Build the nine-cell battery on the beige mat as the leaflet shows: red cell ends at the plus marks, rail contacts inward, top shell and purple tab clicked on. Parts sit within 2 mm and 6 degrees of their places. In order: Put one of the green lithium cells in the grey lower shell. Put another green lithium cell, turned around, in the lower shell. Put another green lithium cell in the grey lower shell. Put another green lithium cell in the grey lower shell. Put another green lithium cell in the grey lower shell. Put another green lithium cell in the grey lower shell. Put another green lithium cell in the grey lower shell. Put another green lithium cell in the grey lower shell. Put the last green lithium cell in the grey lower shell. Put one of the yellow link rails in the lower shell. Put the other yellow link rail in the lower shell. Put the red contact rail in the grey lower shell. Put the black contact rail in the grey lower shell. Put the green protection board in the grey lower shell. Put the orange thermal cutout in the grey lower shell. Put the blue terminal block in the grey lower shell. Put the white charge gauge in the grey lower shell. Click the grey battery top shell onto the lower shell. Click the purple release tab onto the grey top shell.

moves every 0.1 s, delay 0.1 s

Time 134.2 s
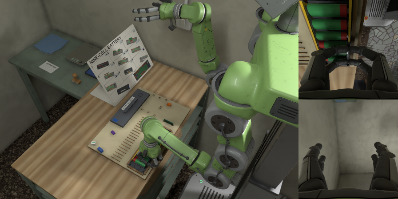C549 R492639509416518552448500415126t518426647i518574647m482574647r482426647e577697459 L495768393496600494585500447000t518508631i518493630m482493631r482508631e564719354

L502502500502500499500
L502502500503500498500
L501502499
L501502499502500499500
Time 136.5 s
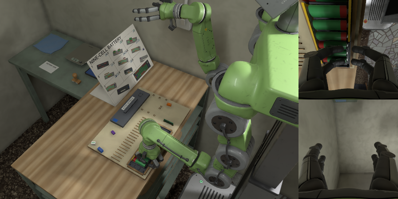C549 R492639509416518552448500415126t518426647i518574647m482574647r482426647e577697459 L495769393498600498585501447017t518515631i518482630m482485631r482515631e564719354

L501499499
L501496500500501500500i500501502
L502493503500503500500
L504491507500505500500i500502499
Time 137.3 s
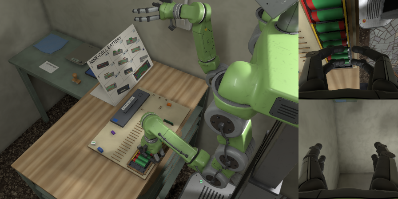C549 R492639509416518552447500415126t518426647i518574647m482574647r482426647e577697459 L499764401499600498570500429015t518515631i518484631m482485631r482515631e561719355

L523494550500538499500
L524496552501540499500
L524498552501540499500
L524500552501540498500
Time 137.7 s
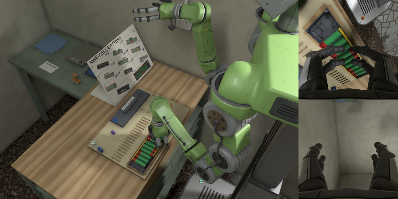C549 R492639510416518552447500415126t518426647i518574647m482574647r482426647e577697459 L508762422499600498522498402014t518515631i518485630m482485631r482515631e554718362

L524502551501539498500
L523503549501538499500
L520504542502533499500
L516504533502526499500
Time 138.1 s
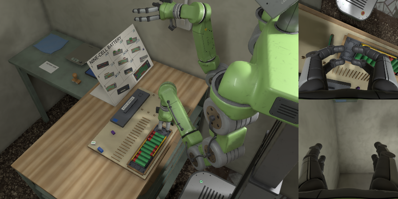C549 R492639510416518552447500415126t518426647i518574647m482574647r482426647e577697459 L517762443499600498468498405014t518515631i518485630m482485631r482515631e550716375

L511504521501517499500
L506502510501509500500
L502501503501504500500
hold
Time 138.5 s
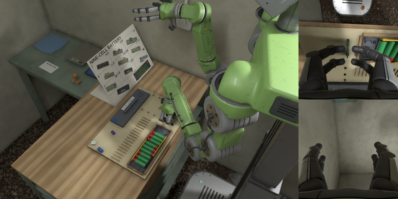C549 R492639510416518552447500415126t518426647i518574647m482574647r482426647e577697459 L521764452499600499448499415014t518515631i518485630m482485631r482515631e549716379

hold
hold
hold
hold
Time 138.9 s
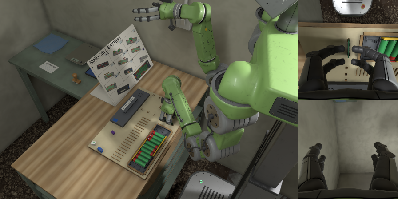C549 R492639510416518552448500415126t518426647i518574647m482574647r482426647e577697459 L521764452500600499447499415014t518515631i518485630m482485631r482515631e549716379

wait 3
L501503498
L500506498
L499509499
L499511499501500500500
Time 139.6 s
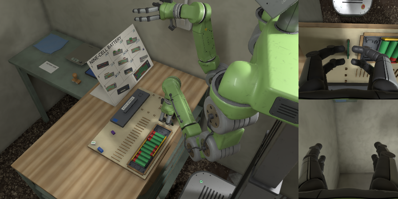C549 R492639510416518552448500415126t518426647i518574647m482574647r482426647e577697459 L521766452500600499447499415014t518515631i518485630m482485631r482515631e549716379

L501510499
L501508499t500497500i500503500m500503500r500497500
L501505499t500495500i500505500m500505500r500495500
L501504498r500495500
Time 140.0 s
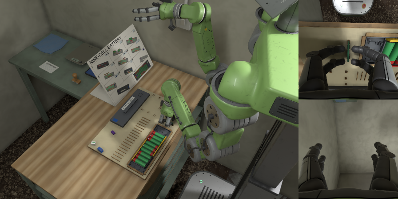C549 R492639510416518552448500415126t518426647i518574647m482574647r482426647e577697459 L521769452500600500447500415010t518513631i518487631m482487631r482513631e549717378

Lt500496500i500505500m500505500r500495500
L501501499t500497500i500505500m500505500r500495500
Lt500497500i500505500m500505500r500495500
Lt500496500i500505500m500505500r500495500
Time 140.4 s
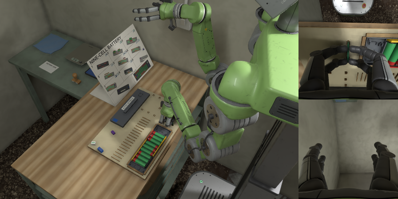C549 R492639510416518552448500415126t518426647i518574647m482574647r482426647e577697459 L521770452500600500447500415000t518508631i518493631m482492631r482508631e549717378

Lt500496500i500501500m500501500r500499500
Lt500499499i500503498m500503498r500496497
L501498498t500498497i500506495m500506495r500494495
L501492499r500494496
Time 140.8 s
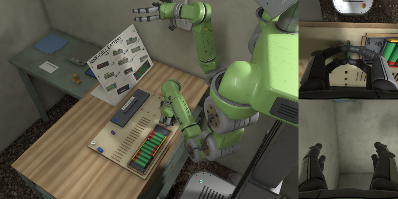C549 R492639510416518552448500415126t518426647i518574647m482574647r482426647e577697459 L521769452500600500447500415000t518507631i518493631m482493631r482507631e549717378

L499485497i500507496m500507496r500493496
L498480494t500497498i500507496m500507496r500492496
L493482486t500496497i500508495m500508495r500491495
L487489476m500509495
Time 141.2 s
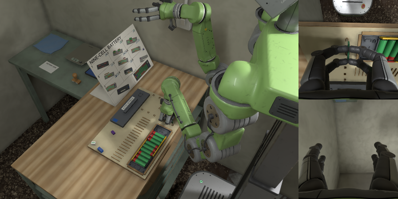C549 R492639510416518552448500415126t518426647i518574647m482574647r482426647e577697459 L519762449500600501447500415000t518508630i518493631m482493631r482508631e549716377

L483497468
L481501466
L484506471
L490512481
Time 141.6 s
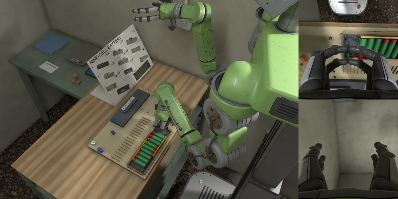C549 R492639509416518552448500415126t518426647i518574647m482574647r482426647e577697459 L511762437500600501447501415000t518508630i518493630m482493631r482508631e550717369

L496514490
L500512496
L501507499
hold
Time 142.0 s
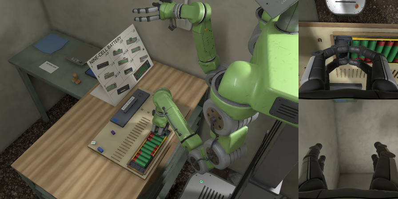C549 R492639510416518552448500415126t518426647i518574647m482574647r482426647e577697459 L510766434500600500447500415000t518508630i518493631m482493631r482508631e551718367

hold
hold
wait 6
L501502500
L500503500
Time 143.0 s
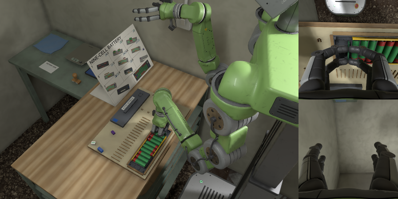C549 R492639510416518552448500415126t518426647i518574647m482574647r482426647e577697459 L510766434500600500447500415000t518508630i518493631m482493631r482508631e551718367

L500504500
L500504499
L501504499
L501504499t500497498i500506497m500507496r500493496
